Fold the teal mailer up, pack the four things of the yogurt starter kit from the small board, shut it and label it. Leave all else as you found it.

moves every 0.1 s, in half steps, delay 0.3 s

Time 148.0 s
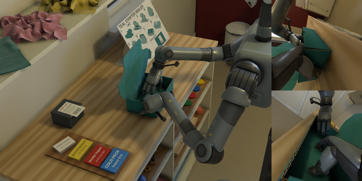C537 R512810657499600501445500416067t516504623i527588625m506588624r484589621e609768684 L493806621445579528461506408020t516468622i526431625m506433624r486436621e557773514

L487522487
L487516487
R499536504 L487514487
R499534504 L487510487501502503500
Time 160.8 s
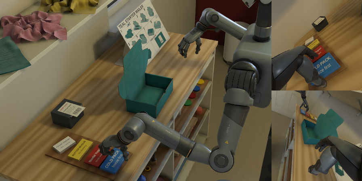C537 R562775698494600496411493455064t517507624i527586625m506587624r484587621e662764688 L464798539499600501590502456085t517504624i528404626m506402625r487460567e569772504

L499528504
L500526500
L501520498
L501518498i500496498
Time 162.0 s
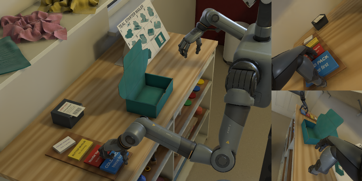C537 R562775698493600496411492455064t517507624i527586625m506587624r484587621e662764688 L463804540496600501591504458087t517504624i528400624m506402624r487460567e571774506

L506506494
L506508494
L506510494
L508510494m500503500
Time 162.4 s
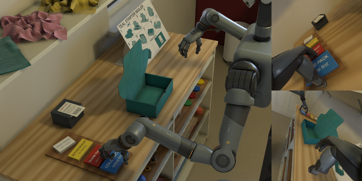C537 R562775698494600496411493455064t517507624i527586625m506587624r484587621e662764688 L464804540497600501590504457087t517504624i528402625m506400625r487460567e571774505

L508510494
L508510494m500506501
Li500503501m500507501
Lm500508501
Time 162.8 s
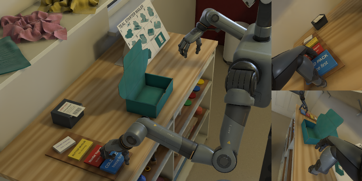C537 R562775698494600496411493455064t517507624i527586625m506587624r484587621e662764688 L465804539497600501590504457089t517504624i528400624m506397625r487460567e572774505

Li500504501m500506500
Li500501500
Li500499500
hold
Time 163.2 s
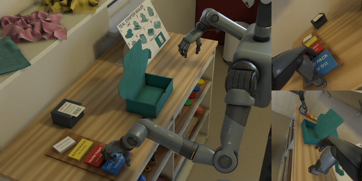C537 R562775698494600496411493455064t517507624i527586625m506587624r484587621e662764688 L465805538498600501591502458085t517504624i528403625m506404625r487460567e573774505

Lm500501500
Lm500500499
L500504500
L500508500m500499500
L500508500
L500506500
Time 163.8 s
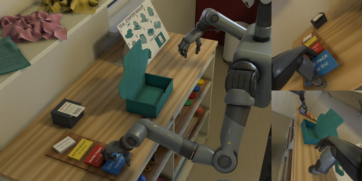C537 R562775698494600496411493455064t517507624i527586625m506587624r484587621e662764688 L465806538499600501591502458085t517504624i528402625m506404624r487460567e573774505

Lm500498501
hold
Lm500497501
hold
Lm500496500
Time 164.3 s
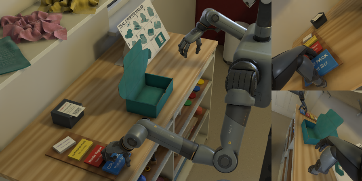C537 R562775698494600496411493455064t517507624i527586625m506587624r484587621e662764688 L465806538498600501591503458085t517504624i528402625m506404625r487460567e573774505

hold
L500506500i500499500m500499500
L500504500t500495501i500502500m500502500r500500499
L500502500t500490501i500504501m500505500r500500497
Lt500485501i500507501m500507500
Lt500486501i500507501m500509500r500500497
L503502499t500490500i500506500m500509500r500500497
Li500506500m500509500r500500497
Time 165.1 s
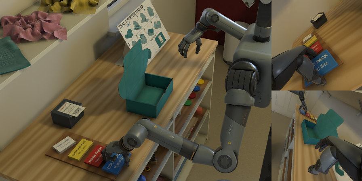C537 R562775698494600496411493455064t517507624i527586625m506587624r484587621e662764688 L465806539498600501591502458072t517494625i528406626m506406624r487460564e573774505

Lt501491500r500500497
L501482498t501490500m500510500r500500497
L501446498t501489500i500506501
L501414509t500488500r500499498
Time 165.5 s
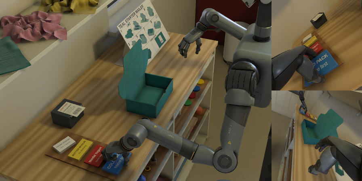C537 R562775698494600496411493455064t517507624i527586625m506587624r484587621e662764688 L466806539498600501590502457071t517494625i528407625m506407624r487460560e573774505

L507404523
L516422549
L529450581t501487500i500505500r500499499
L537474602
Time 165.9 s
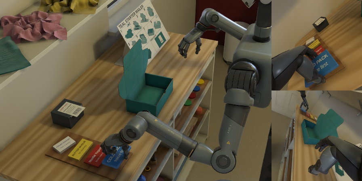C537 R562775698494600496411493455064t517507624i527586625m506587624r484587621e662764688 L466791541498600501590502457070t517495625i528408626m506408625r487459558e569772503

L540486612500498500500
L542488617
L544490619
L545490622
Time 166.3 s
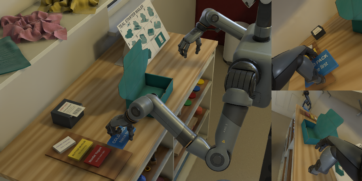C537 R562775698494600496411493455064t517507624i527586625m506587624r484587621e662764688 L474784561499600501591501458070t517495625i528408625m506408625r487458557e566774508

L544490623502500501500
L544494623
L547496622
L547496620
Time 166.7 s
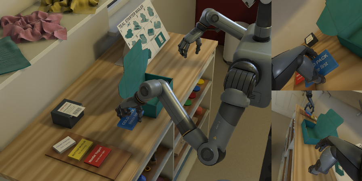C537 R562775698494600496411493455064t517507624i527586625m506587624r484587621e662764688 L483782588499600501591501459070t517495625i528408625m506408625r487458557e560777520

L547498620502500501500
L546500620
L544498617500498500500
L542504612e482490576
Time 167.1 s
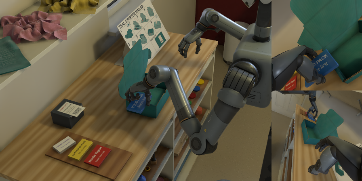C537 R562775698494600496411493455064t517507624i527586625m506587624r484587621e662764688 L493781615499600501591502459070t517495625i528408625m506408625r487458557e555778536

L540514605502500501500e468478555
L531540581e470480528
L518570548e494496506
L508590521
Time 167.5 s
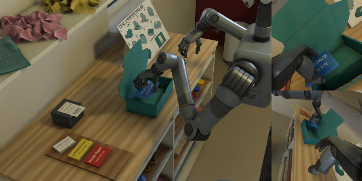C537 R562775698494600496411493455064t517507624i527586625m506587624r484587621e662764688 L503784643499600501592502460070t517495625i528408625m506408625r487458557e550776552

L502592507
L501574498
L499546496
L499524497
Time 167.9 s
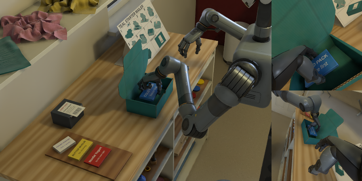C537 R562775698494600496411493455064t517507624i527586625m506587624r484587621e662764688 L505802648499600501592501460070t517495625i528408625m506408625r487458557e551776553

L501512498
L501506498
hold
L500500500499500502500
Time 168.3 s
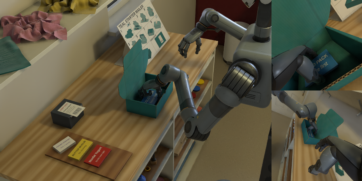C537 R562775698494600496411493455064t517507624i527586625m506587624r484587621e662764688 L505808648499600501592501460070t517495625i528408625m506408625r487458557e553777551

hold
hold
hold
L501502498
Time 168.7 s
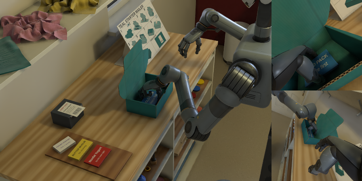C537 R562775698494600496411493455064t517507624i527586625m506587624r484587621e662764688 L505808648498600501592502460070t517495625i528408625m506408625r487458557e553777551

L501504498t500490500i500504500m500506499r500499500
Lt500497500i500501500m500502500r500499500
Lt500501500i500499500m500499500r500501500
L500504500t500502500i500499500m500499500r500501500
Lt500502500i500498500m500498500
Lt500503500i500498500m500498500
L503504499t500504500i500497500m500498500
Lt500504500i500499500
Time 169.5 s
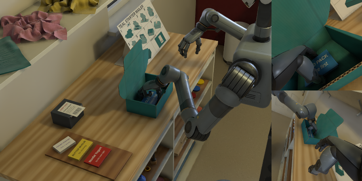C537 R562775698494600496411493455064t517507624i527586625m506587624r484587621e662764688 L505808648498600501592502460074t517496624i528406625m506406625r487458557e553777551

Lt500504500i500501500m500499500
hold
L501496498
L501462498
L501422498t500499500e482488511
L498398493t500499500i500499500m500498500r500500502e474484515
L492396479t500502500i500497500m500497500r500501505e476484509
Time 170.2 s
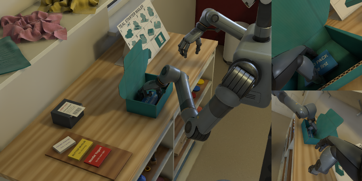C537 R562775698494600496411493455064t517507624i527586625m506587624r484587621e662764688 L505805647498600501592502460080t517501625i528405625m506404625r487458557e552777551

L480420445498500499500t500504499r500501505
L466450409t500504499i500498500r500501506
L455478385r500501505
L452496375
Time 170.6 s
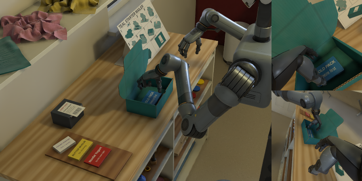C537 R562775698494600496411493455064t517507624i527586625m506587624r484587621e662764688 L503784642498600501591502460084t517503625i528402625m506401625r487459561e548774551

L451504373498502499500t500501500
L449504370
L447502372e524486405
L442504372501502498500e524482413
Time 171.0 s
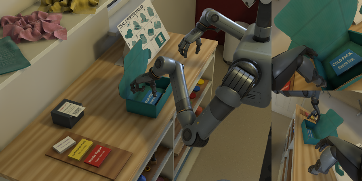C537 R562775698494600496411493455064t517507624i527586625m506587624r484587621e662764688 L494782618498600501591502459087t517505624i528401625m506401625r487460566e551776531

L430504377
L419506386498502499500
L412506396
L405506402
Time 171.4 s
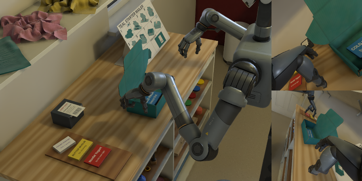C537 R562775698494600496411493455064t517507624i527586625m506587624r484587621e662764688 L480782587498600501591502458088t517506624i528401625m506401625r487460566e556772513

L406506407
L411506411499502502500
L418514417
L427526426
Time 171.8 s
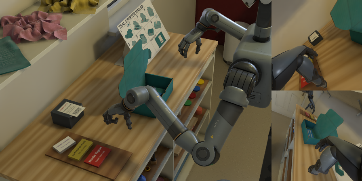C537 R562775698494600496411493455064t517507624i527586625m506587624r484587621e662764688 L460783565499600501590502457088t517506624i528401625m506401625r487460566e553766506

L453554451500500500500
L478574476
L496554494
L500518500497500501500
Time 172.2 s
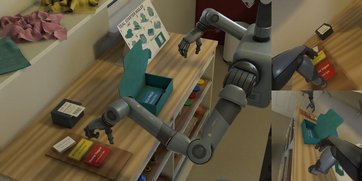C537 R562775698494600496411493455064t517507624i527586625m506587624r484587621e662764688 L444790549498600501590502456088t517506624i528401625m506401625r487460566e548763506

hold
hold
L501502503
L503514503502500501500
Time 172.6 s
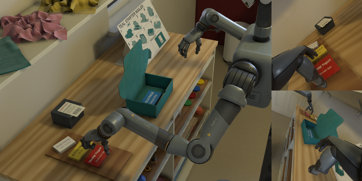C537 R562775698494600496411493455064t517507624i527586625m506587624r484587621e662764688 L444796548498600500590502456088t517506624i528401625m506401625r487460566e549764506

L505526504502498501500
L504536501
L502538501
L500532500
